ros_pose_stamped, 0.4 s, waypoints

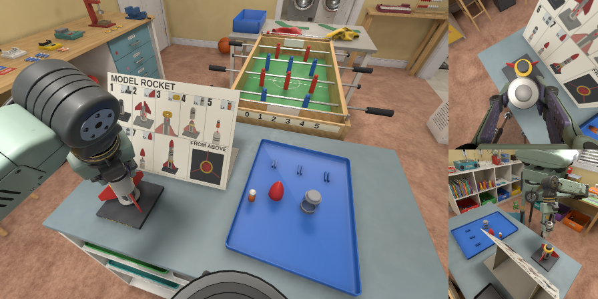R 496 249 208, 33 30 -89, 68 -73 1, 42. Base. Head 3 45. Camera 237 5 549, 70 4 -71, 6 -100 0
pose: {position: {x: 0.4962, y: 0.2487, z: 0.2084}, orientation: {x: -0.906, y: -0.356, z: -0.215, w: 0.081}}
gripper: {position: 0.0416}
base: {forward: 0.0000, left: 0.0000, turn_left: 0.000}
head: {pan: 0.058, tilt: 0.787}

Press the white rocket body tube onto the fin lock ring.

pose: {position: {x: 0.5384, y: 0.2861, z: 0.2009}, orientation: {x: -0.906, y: -0.356, z: -0.215, w: 0.080}}
gripper: {position: 0.0296}
head: {pan: 0.056, tilt: 0.786}
